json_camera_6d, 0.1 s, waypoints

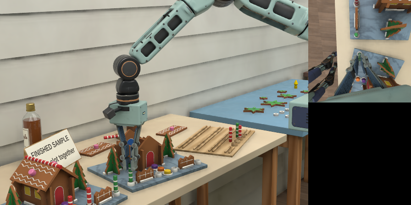R -69 176 1389, 2 98 22, -93 -6 36, 10. Base. Camera 549, -3 -98 -22
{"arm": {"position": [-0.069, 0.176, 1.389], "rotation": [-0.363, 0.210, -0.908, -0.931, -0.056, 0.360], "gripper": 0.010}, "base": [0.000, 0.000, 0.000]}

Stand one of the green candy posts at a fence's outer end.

{"arm": {"position": [-0.069, 0.185, 1.391], "rotation": [-0.363, 0.214, -0.907, -0.931, -0.056, 0.360], "gripper": 0.008}, "base": [0.000, 0.000, 0.000]}
